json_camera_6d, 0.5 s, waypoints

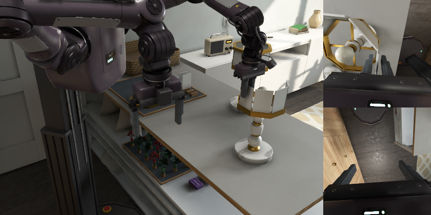R -10 44 824, 0 88 48, 88 -23 41, 110. L 320 -53 1220, 1 88 48, -86 25 -44, 20. Base. Camera 1594, -1 -88 -48
{"right": {"position": [-0.010, 0.044, 0.824], "rotation": [-0.471, -0.423, 0.774, 0.882, -0.230, 0.411], "gripper": 0.110}, "left": {"position": [0.320, -0.053, 1.220], "rotation": [0.508, 0.411, -0.757, -0.862, 0.251, -0.441], "gripper": 0.020}, "base": [0.000, 0.000, 0.000]}

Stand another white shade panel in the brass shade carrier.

{"right": {"position": [-0.010, 0.044, 0.825], "rotation": [-0.471, -0.422, 0.775, 0.882, -0.229, 0.411], "gripper": 0.110}, "left": {"position": [0.317, -0.105, 1.199], "rotation": [0.508, 0.411, -0.757, -0.861, 0.253, -0.441], "gripper": 0.020}, "base": [0.000, 0.000, 0.000]}
